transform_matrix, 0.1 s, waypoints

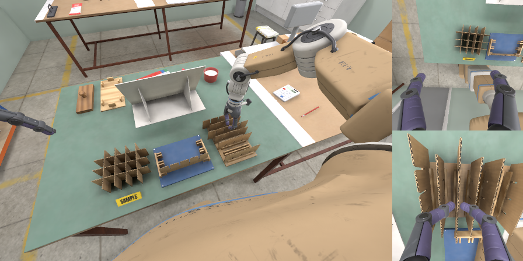R 418 -368 84, -5 1 -100, -99 9 5, 9, tips 0 -13 146, 0 13 147. L 384 255 415, 0 0 -100, 0 -100 0, 126, tips 0 75 146, 0 -74 147. Base. Head -25 55. Camera 83 -31 678, 52 -24 -82, -42 -91 0
right matrix: -0.088 -0.995 -0.050 0.418 -0.996 0.088 0.006 -0.368 -0.001 0.050 -0.999 0.084; gripper: 0.009; thumb: 0.000 -0.013 0.146; index: 0.000 0.013 0.147
left matrix: 1.000 0.001 -0.001 0.384 0.001 -1.000 0.001 0.255 -0.001 -0.001 -1.000 0.415; gripper: 0.126; thumb: 0.000 0.075 0.146; index: 0.000 -0.074 0.147
base: 0.000 0.000 0.000
head: -0.435 0.959

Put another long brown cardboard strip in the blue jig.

right matrix: -0.089 -0.995 -0.045 0.418 -0.996 0.088 0.008 -0.368 -0.004 0.045 -0.999 0.076; gripper: 0.000; thumb: 0.000 -0.006 0.146; index: 0.000 0.004 0.146
left matrix: 1.000 0.001 -0.001 0.384 0.001 -1.000 0.001 0.256 -0.001 -0.001 -1.000 0.415
head: -0.422 0.949
